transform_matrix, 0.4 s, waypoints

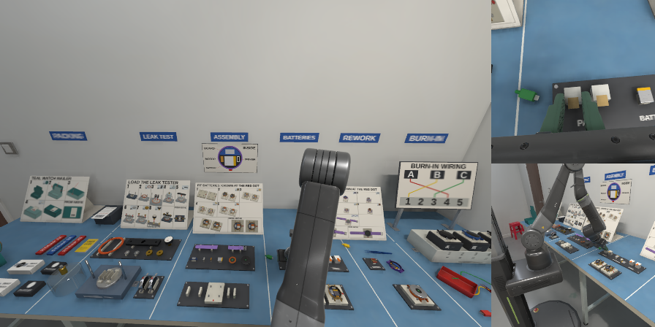R 530 11 46, 61 16 -78, 26 -97 0, 22. Base. Camera -80 27 742, 89 28 -35, 30 -96 0
matrix: 0.752 0.257 0.607 0.530 0.201 -0.966 0.160 0.011 0.628 0.001 -0.778 0.046; gripper: 0.022
base: 0.000 0.000 0.000

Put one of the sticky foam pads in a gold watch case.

matrix: 0.751 0.257 0.608 0.530 0.201 -0.966 0.160 0.011 0.629 0.001 -0.778 0.046; gripper: 0.010
